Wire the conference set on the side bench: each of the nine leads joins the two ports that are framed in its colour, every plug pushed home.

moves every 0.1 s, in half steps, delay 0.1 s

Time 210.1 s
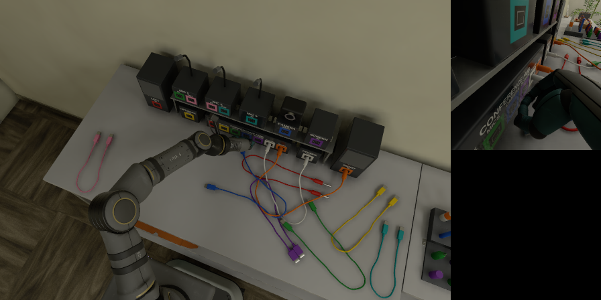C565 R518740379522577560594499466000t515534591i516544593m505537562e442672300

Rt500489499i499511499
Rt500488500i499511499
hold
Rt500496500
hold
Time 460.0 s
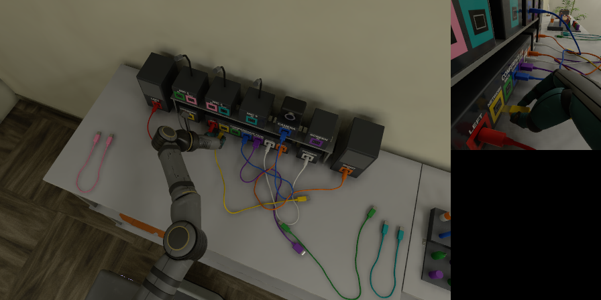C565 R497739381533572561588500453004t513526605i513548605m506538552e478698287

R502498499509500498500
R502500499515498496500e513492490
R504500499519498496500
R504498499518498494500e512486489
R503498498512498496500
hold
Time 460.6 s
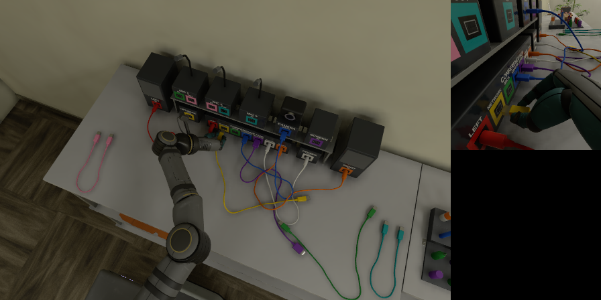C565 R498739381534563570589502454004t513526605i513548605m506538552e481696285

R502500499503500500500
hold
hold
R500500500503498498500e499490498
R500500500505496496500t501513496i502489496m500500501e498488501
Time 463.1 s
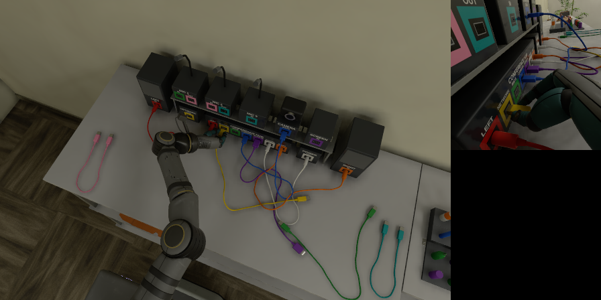C565 R498739384539558571588500452002t514529604i513549606m506538553e477701289

hold
hold
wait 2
Rt503519493i504479491
R505502504t501507498i501493498
Rt500499500i500501500
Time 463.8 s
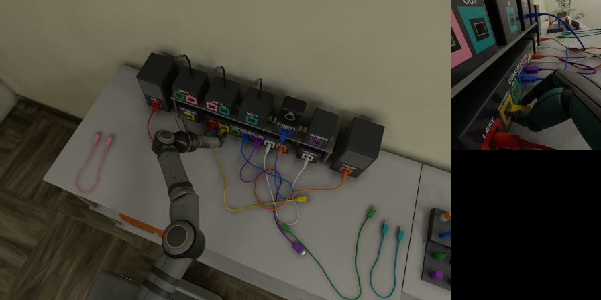C565 R498739384540558570587499451003t514528604i513549606m506538553e477701289

Rt500499500i500501500
Rt501498500i500501500
Rt501498500i500502500
Rt501495500i500506500m500500501
Rt500496500i500505499m500501503
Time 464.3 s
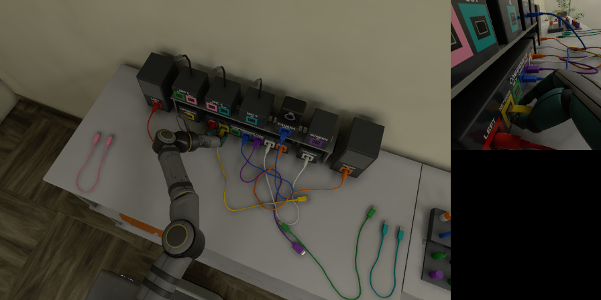C565 R499739385540558570587499451007t514525604i513552606m506538553e477702289

Rt499498500m500500504
Rt499500500m499499507
Rt499501500
Rm500500502
Rm500500502
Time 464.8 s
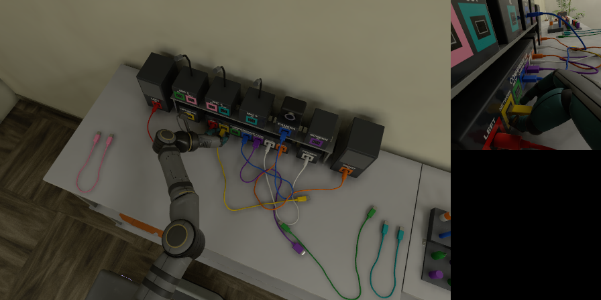C565 R499739385540558570587499451011t513523604i513556605m505537561e477702289

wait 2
R498498494497496502500m500500501
R496498488494492505500e516482491
R495496484489490506500e519476486
R495498484488490507500e516472485
R495498484488490507500e515474486
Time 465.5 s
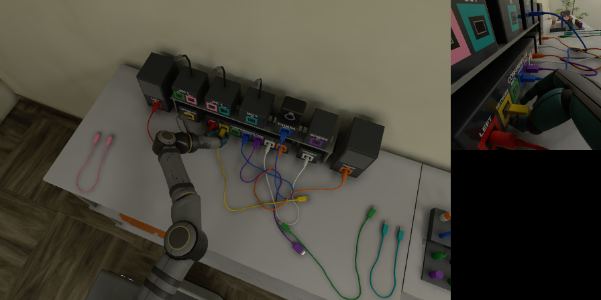C565 R498739383536562570589499455011t513523604i513556605m505537562e480698287

R495498484488490507500e514472485
R495498484489490506500e514476485
R495498484489490506500e512476486
hold
hold
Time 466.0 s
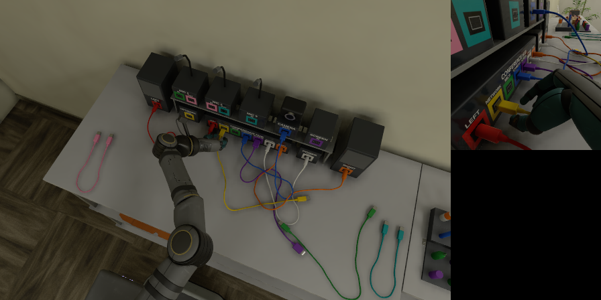C565 R496739379528570566592500462011t513523604i513556605m505537562e482693283

hold
Rt500503500i500499500
Rt500505500i500496500
hold
Rt500505500i500496500
Rt500504500i500496500
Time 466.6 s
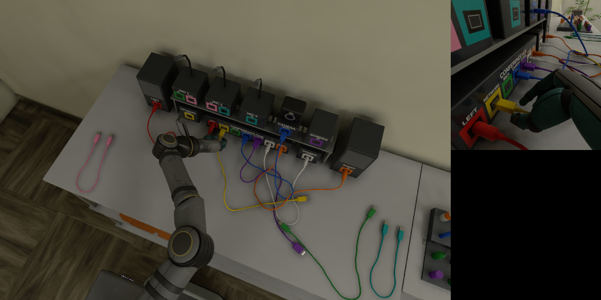C565 R496739379527570566593500462005t513527604i513553605m505537562e482693283

Rt500504500i500496500
Rt500504500i500496500
Rt500504500i501496500
Rt500505500i501496500
Rt500502499i500498499
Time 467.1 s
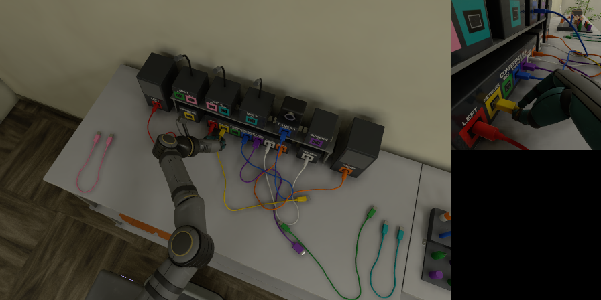C565 R496739379527570566593500462000t513532605i514548606m505537562e482693283

Rt501508497i501492497m500500499
Rt501514495i502487495m500500497
Rt501515495i502485495
Rm500500497
Rm500500497
Rt501510497i502491497
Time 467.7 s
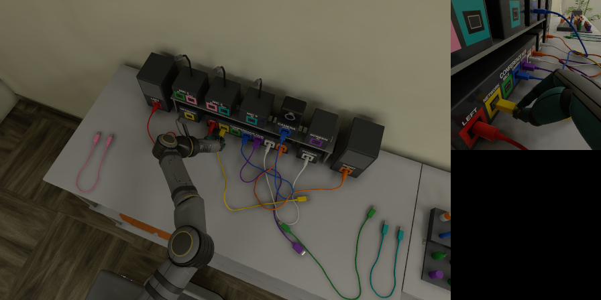C565 R496739379527570566593500462000t513534605i513546606m505537558e482693283

Rt500507498i501494498m500500497
Ri501493498
Rm500500498
R502500503
R503502508
R503502510
R504502512t502510497i502491497
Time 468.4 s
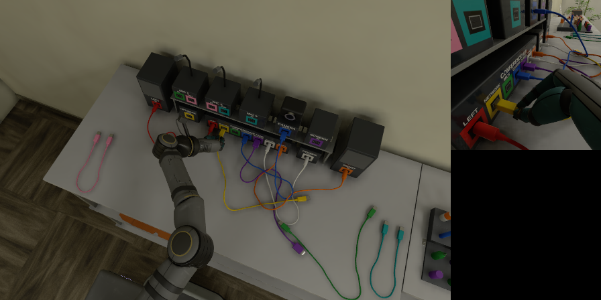C565 R496739379527570566593500462000t511533605i513547606m505537555e482693284

R506502515t502511496i502490496m500500499
R508502517t502512496i502488496
R507504520t503513495i502487495
R507504522i502486495
R506506521t504514495i503484494
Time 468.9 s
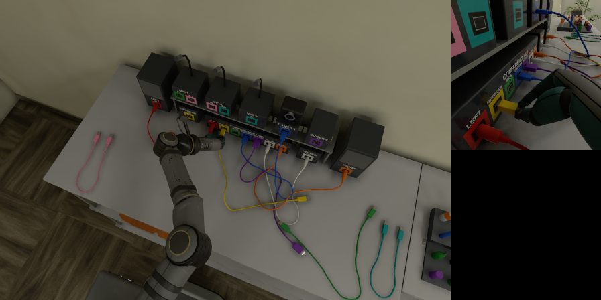C565 R497739381527571565592500462000t510535604i513548606m505537554e481694285

Rt504513495i503485494m500500499
Rt503511496i502487495
Rt503507498i502490497m500500501
Rt503509497
Rt503510497i502488496
R506506518
R507506520t504512496i503486495
R508506521t504513495i503485494m500500499
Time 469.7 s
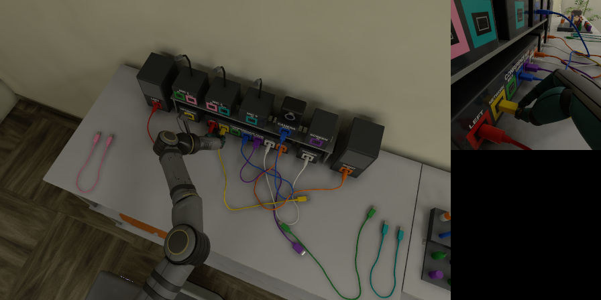C565 R497739381527571565592500461000t510535604i513548606m505537555e480694285

R510508523t504514495i503484494
R509508526501498502500
Rm500500499
R507508520t503512496i502487495m500501500
R506508511t503502498i501495497m500500503
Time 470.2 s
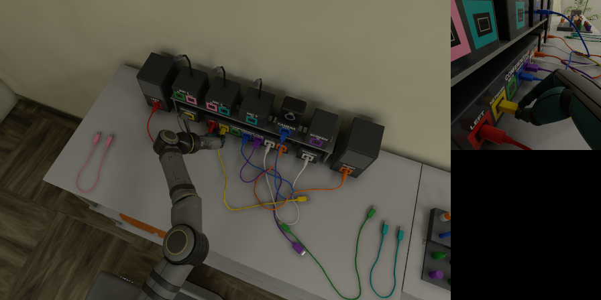C565 R497739381527571565592500461000t510535604i513548606m505538554e480694286

R504506505t503493500i500503499m500498505
R500504497t502491500i499506500m500499505
R500502493t502491500i499507500
R500500493t501493501i499507501m500500502
R500498493t501497500m500500502
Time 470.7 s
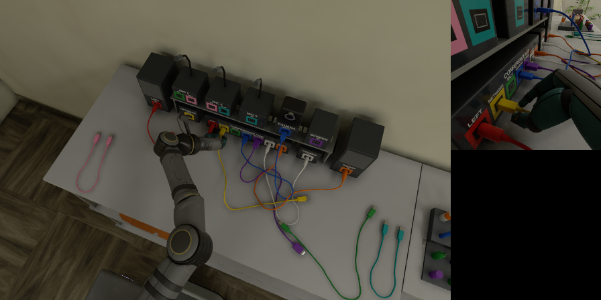C565 R497740380526571566593501462007t513525604i513554605m506537559e482693284

R499496496t500499500i500501500
R499494496t500496500i500504500m500500502
R498490494t500499500i500501500
R495482486t500495500i500505500
R493474478t500495500i500505500
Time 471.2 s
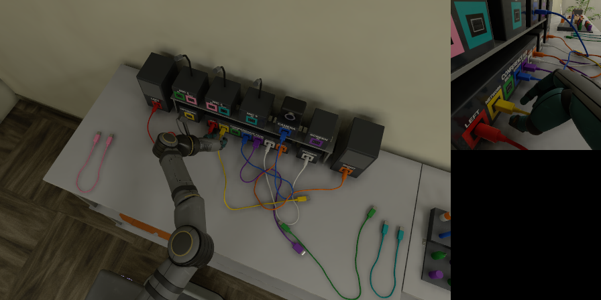C565 R496738379526571566593501462012t513522604i513557605m506536562e483692283

R486464461
R478456444
R476458438
R480466447
R486478465
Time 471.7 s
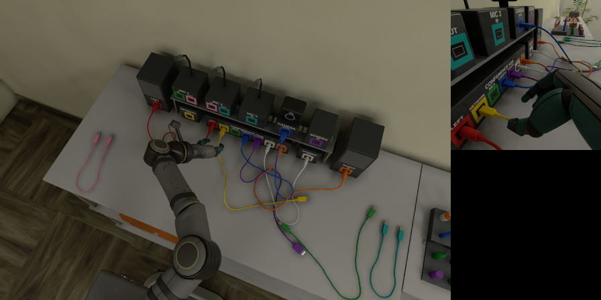C565 R492730368526570566593501462019t513518604i513562605m506536562e488685276

hold
hold
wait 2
R502500499
R502498496500498500500t500502500i500499500
R498490484498486501500t500501500
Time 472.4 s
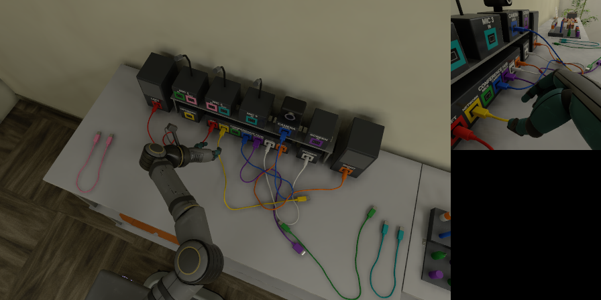C565 R491728366526571566593501462019t513517604i513562605m506536562e488683274

R496480468497472500500
R494466445496452501500
R492458429494438502500
R487454420493430500500
R486454418493428500500
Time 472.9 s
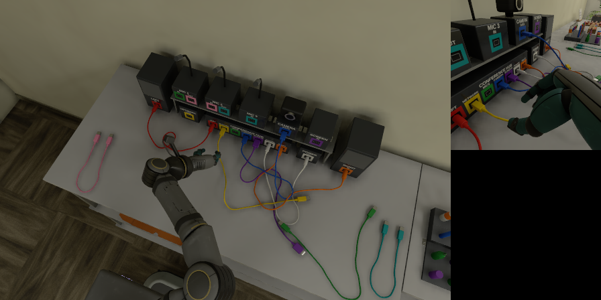C565 R489722356505573569600500492018t513518604i513561605m506536562e498676252

R486452421492426499500e529500341
R489452421492426499500e519520348
R493454423490426497500
R498458424488426494500e493522378
R505460426488426491500e485518396
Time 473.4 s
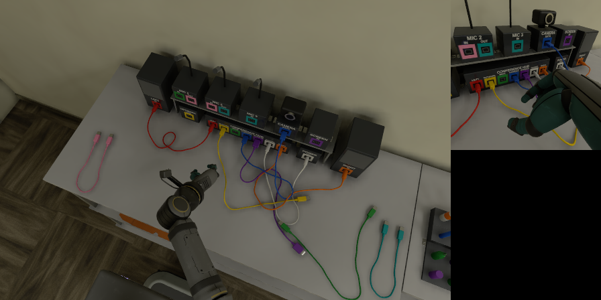C565 R485713338470578556588500547018t513518604i513561605m506536562e501678220

R509462428487428490500e485518419
R510464430488428487500e489522441
R510466430488428484500e493522458
R507468430491426484500e494518469
R507468430492428483500e502524483
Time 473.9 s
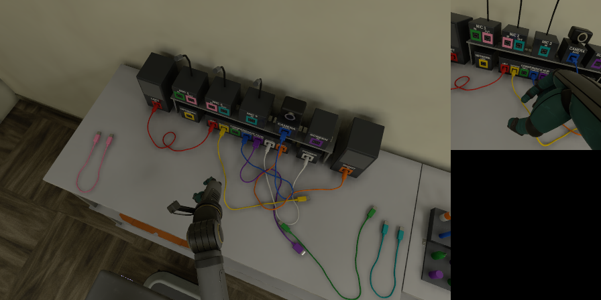C565 R486705320457586526551499586018t513518604i513561605m506536562e498682206

R511468432493428480500e512532499
R522472436493432478500
R547482452494444472500e532558529
R550492473496464475500e534564539
Re526550535
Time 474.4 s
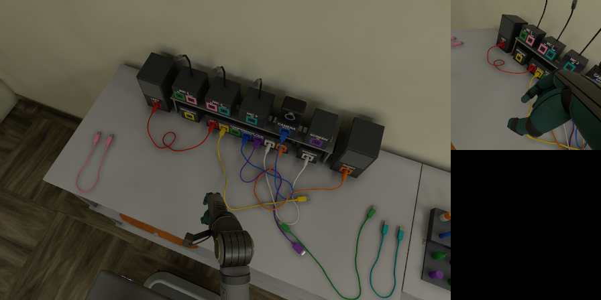C565 R492700306466594503504499600018t513518604i513561605m506536562e503692209

hold
R503500500
hold
hold
hold
hold
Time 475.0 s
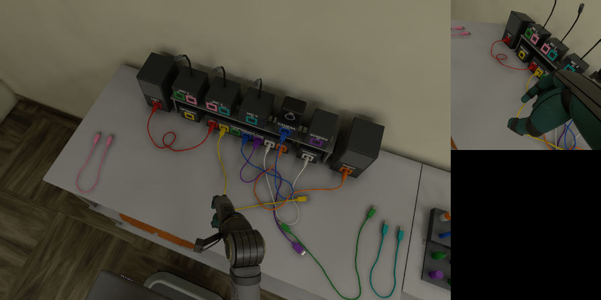C565 R495700305470595500500500600018t513518604i513561605m506536562e504695211

R500500503
hold
hold
R500500503
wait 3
R501500502
R508498504500504497500
R516494508502510496500e493482490
R528488514504520492500e489470488
R542480519507530490500e482458483
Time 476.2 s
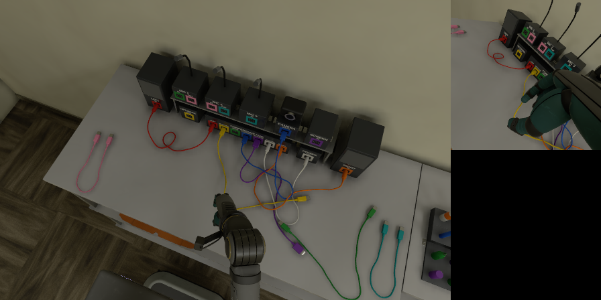C565 R497699306472596503505498600018t513518604i513561605m506536562e503692210

R557474523509538486500e478450481
R570466523514544482500e469438478
R581458522518550477500e460428477
R593448521521554472500e450420480
R600436517525554466500e441414484
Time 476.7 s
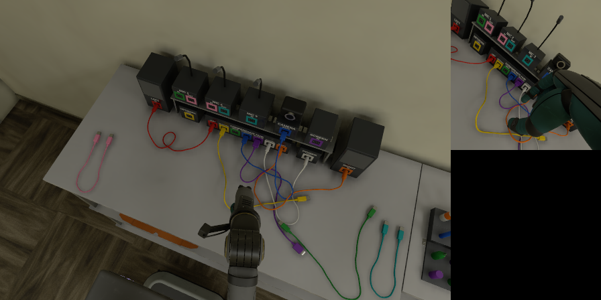C565 R514691312491598520538485591018t513518604i513561605m506536562e496678206

R607426513527552462500e431410491
R605416507528548457500e422406499
R601410502530542453500e413406510
R590406500529534448500e405410523
R577406500525524446500e402416539
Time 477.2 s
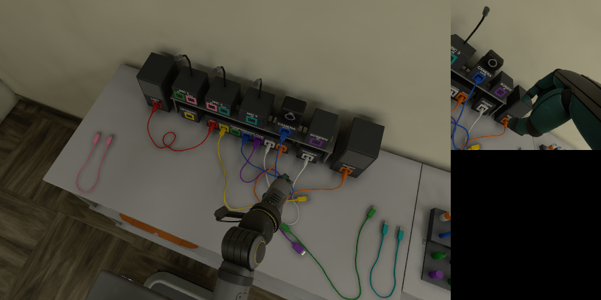C565 R538672314532587537556451567018t513518604i513561605m506536562e479658207

R562414503518516447500e401422554
R548426507510506450500e403432570
R534448512499496456500e406442585
R522470516490488463500e414456599
R516496518481484472500e426468608
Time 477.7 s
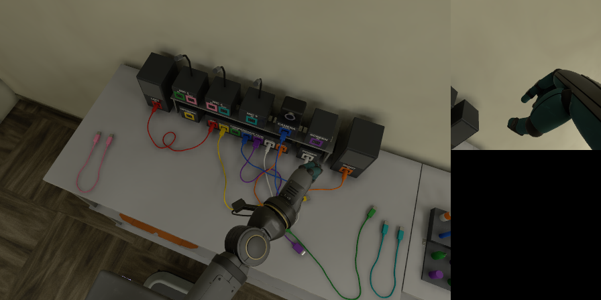C565 R549657315562567541535430562018t513518604i513561605m506536562e458643222

R510526517472480483500e438484614
R507550512466480495500e455498614
R502570503461482504500e465508611
R507592490456488515500e481518609
R507602480457492522500e492526603
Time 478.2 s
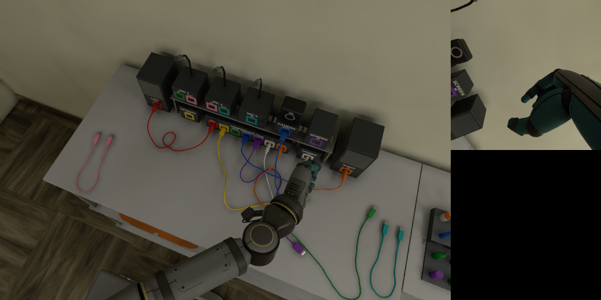C565 R551668316559574531523448582018t513518604i513561605m506536562e448642247

R506604468456496528500e499532596
R503600458458500531500e506536585
R500592453461504532500e511536574
R498582451466508531500e512536563
R498570454470510527500e514534552
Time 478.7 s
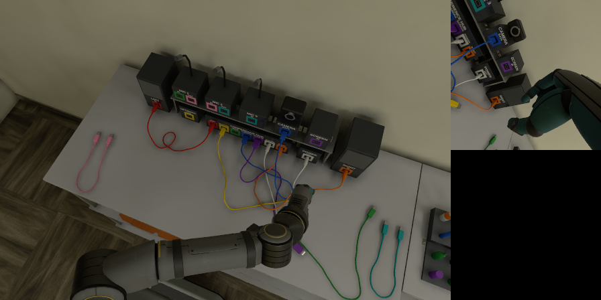C565 R551691306540591504531482593018t513518604i513561605m506536562e449650266

R497556460475510524500e514530542
R498542467480508517500e513524530
R498526477487506512500e508516521
R498514487
hold
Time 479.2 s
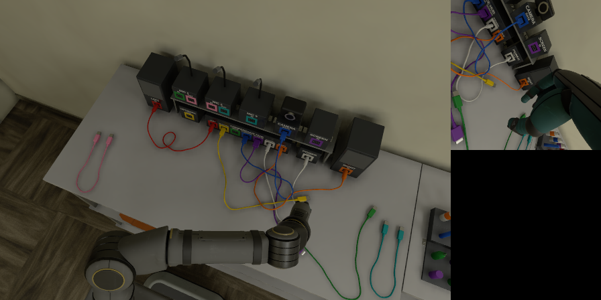C565 R550700299528595489538499593018t513518604i513561605m506536562e452655273

R499502498498500501500
hold
hold
R503498500
R505504506500498497500
R509514516498492494500
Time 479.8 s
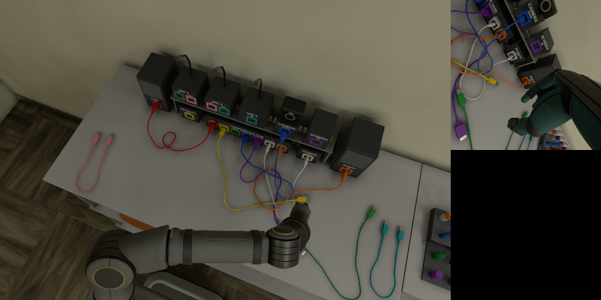C565 R550700298528595489538500593018t513518604i513561605m506536562e452655273

R514530532496484488500
R522546549494476482500
R528558561493470478500
R532566566494468475500e530528523
R530568567496466475500e530530523
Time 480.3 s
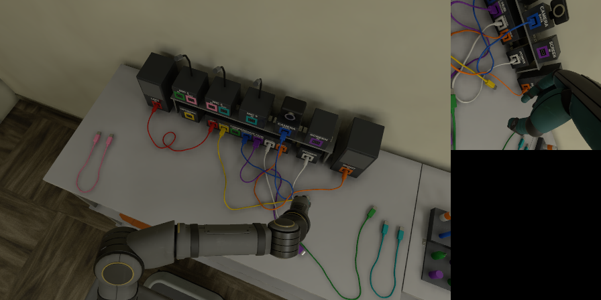C565 R554709308540591490523500597018t513518604i513561605m506536562e456659276

R525570566498466474500e527532522
R516570565500468473500e523530520
R509574563500470473500
R504566555500472477500
R501554544501478482500
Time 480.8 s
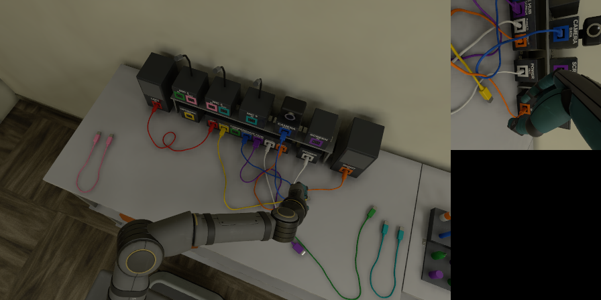C565 R559725323559581501498500600018t513518604i513561605m506536562e461666281

R500534527502486489500
R501516514501492494500
hold
R500500500
hold
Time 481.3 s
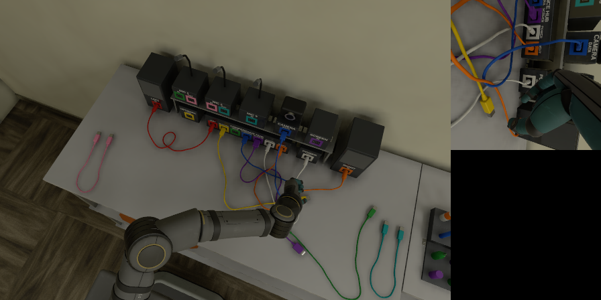C565 R559731328564577507489500599018t513518604i513561605m506536562e463668282

hold
R503512500501500504500t500504500i500495500
R506528501499500508500t500504499i500496499
R508548501500500513500t500501500i500498500
R508558501498498514500t500501500i500498500
R507556500498498511500t501506499i501493499m500500499
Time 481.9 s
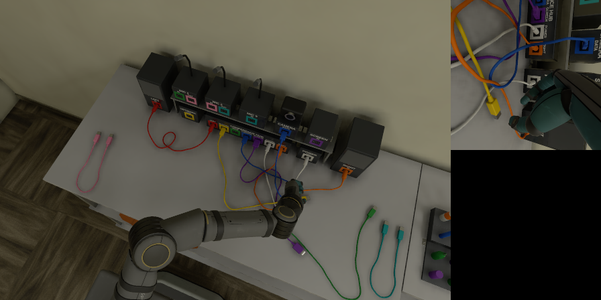C565 R560737328559580507489500599013t513521604i513558605m506536562e467671283

R504546499t500499500i500499500m500500501
R502530499500500503500t500505499i500495499m499500500
R500516500t499498501i499502501m500500501
hold
R500502500t500498501
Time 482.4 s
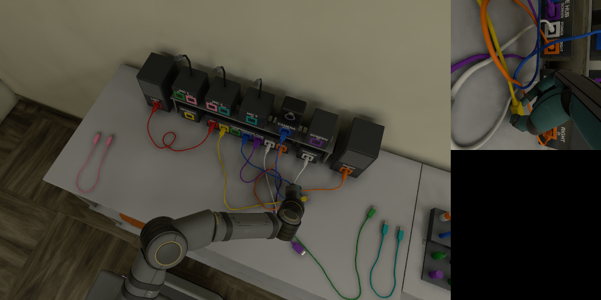C565 R561745328556583507488500599009t513524604i513554605m505536562e470675284

Ri500501500
Rt500506500i501494500
hold
Rt500506500i500494500
Rt500505500i500493500
Rt501504499i501495499
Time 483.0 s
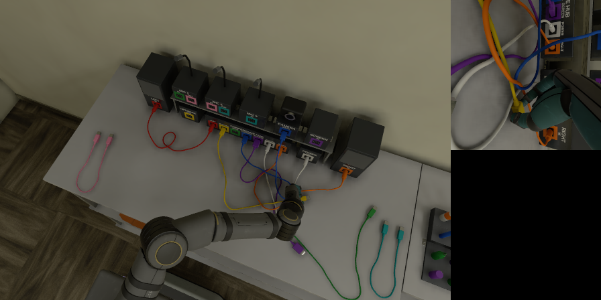C565 R561745328556583507488500599004t512527605i513551606m506536562e470675284

Rt501510497i502488496m500500498
Rt502516495i503483494m500500497
Rt501511497i502488496
Rt501509498i502490497m500500497
Rt501511497i502489496m500500497
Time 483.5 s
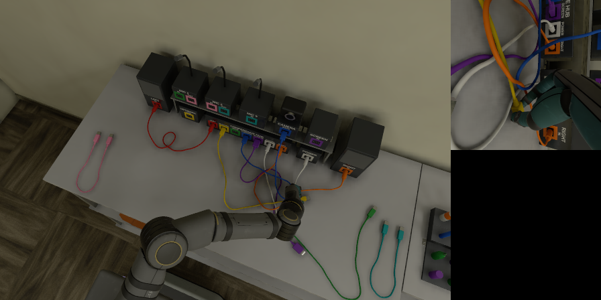C565 R561745328556583507488500599002t513528605i513549606m506536560e470675284

Rt501510497i502489497
Rt501512497i502488496m500500497
Rt501513496i502487495
Rt501514496i502485495m500500497
R503498500t502520492i503479491
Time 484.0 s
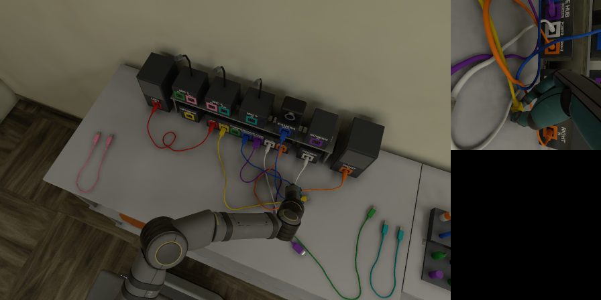C565 R561745328556583507488500599002t512528605i513549606m506537555e470675284

R508492501t502518494i503482493m500501498
R516484501t501516495i502484494
R523476500t502513496i501486495m500501499
R524472489
R521474472e508496494
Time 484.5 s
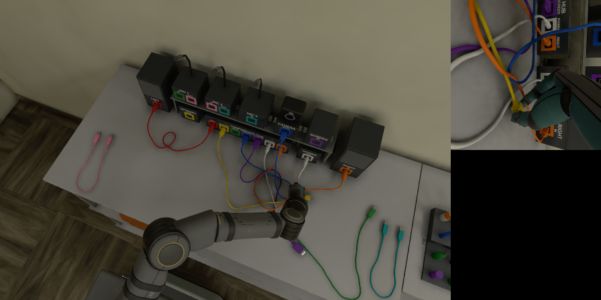C565 R564741328556583507488500599003t512528605i513549606m506538553e472675283

R517478450500502500500
R514482432
R508484424
R498482424500502500500
R479482428
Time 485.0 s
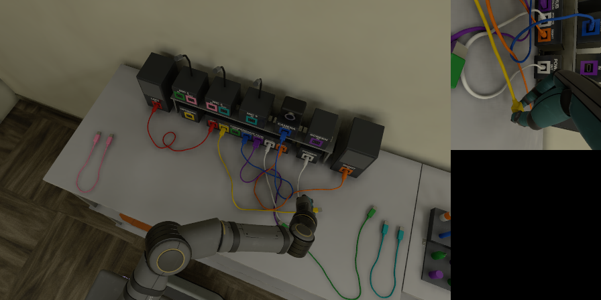C565 R567737314556582506489500599003t512528605i513549606m506538553e472670279

R452482436
R431482441t501515495i502485494e446446478
R418484444t501517494i503483493e437442472
R413484450t502520493i504480492e434442465
R409484455t502522492i504478491e434440452
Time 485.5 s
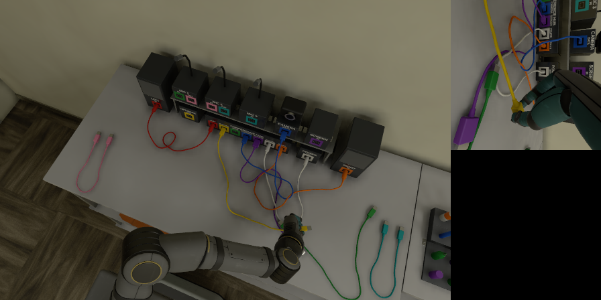C565 R552733300557582506490500599003t512528605i513549606m506538553e461658273

R404484472500496500500t503524490i504477489e431440441
R395484493501492502500t503526489i505474487e430442430
R391486511500490503500e435446419
R397486519498490501500t504525489e445454406
R402490523498490501500i504475488e445468424
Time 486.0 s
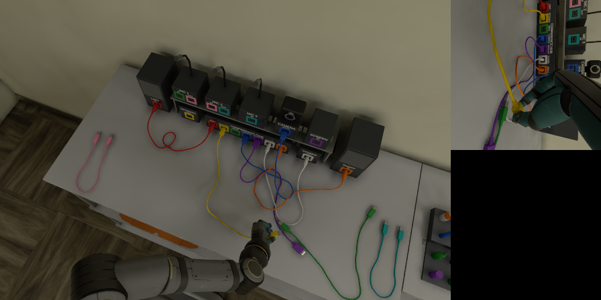C565 R529729299556582509485500599002t510529605i514548606m506538553e446645257

R400492527498488501500e426492468
R396490535500486503500t505522491i503478490e402512509
R393484547500482500500t505516495i503484494m500500499e392524519
R396482555500480500500t505518494i503482493e400526510
R398482561500478500500t505520493i502480491
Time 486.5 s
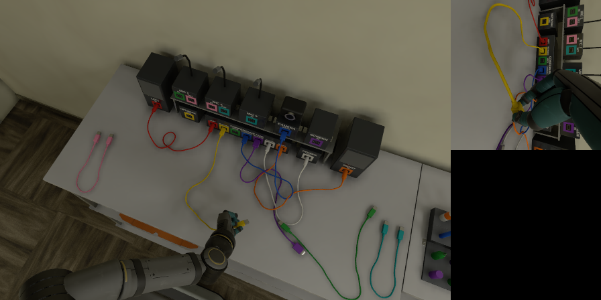C565 R506727307555582515473500596001t511529605i520548607m506538552e426647255

R404484559501478502500t505522491i498477489
R418488551501482502500t507514495i495483492
R438492537500486500500t508512496i500486495
R464496522500492500500
Rt503515496i502488496
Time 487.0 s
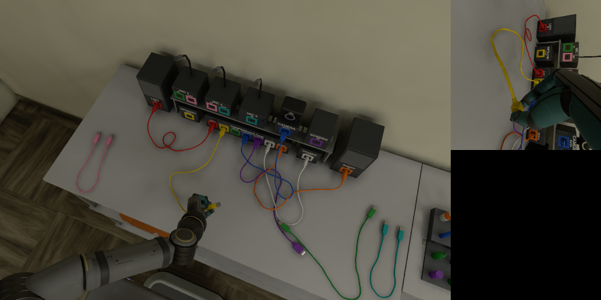C565 R489724317553582522462500592003t515528605i513549606m506538552e413652253

Rt500514496
hold
Ri502486495
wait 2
R503498500
R504498499t498513496
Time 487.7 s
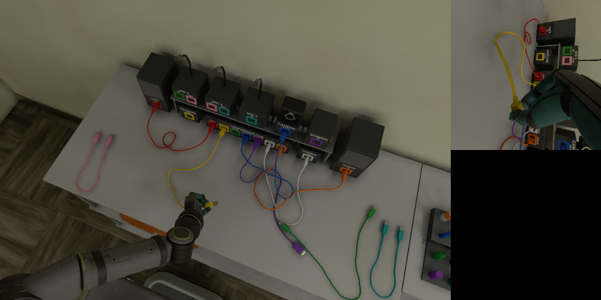C565 R489724318552582522461500592003t515528605i513549606m506538552e413652253

hold
hold
hold
hold
hold
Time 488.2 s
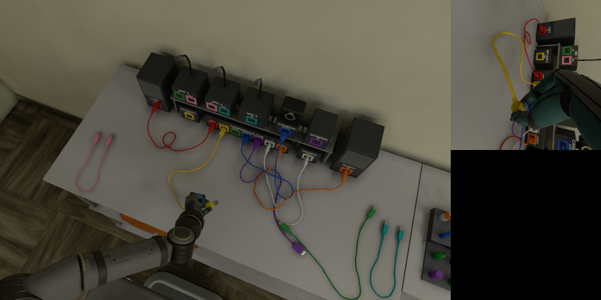C565 R489724317552582522461500592003t513528605i513549606m506538552e413652253

Rt501517494i503483493m500500501
Ri503482493
Rt501518494
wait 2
B504502500
B515508500
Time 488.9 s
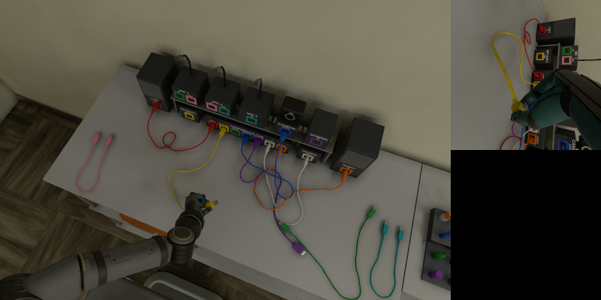C565 R489724317552582522461500592003t513528605i513549606m506538553e413652253

B528515500
B537520501
B538520501
B530515500
B515508500
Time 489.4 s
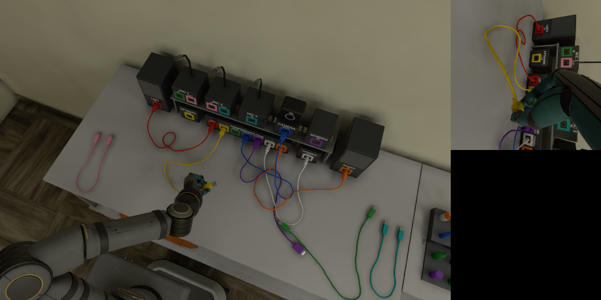C565 R487724336552582522461500592003t513528605i513549606m506538553e411652272

hold
hold
hold
hold
R495502514500494500500
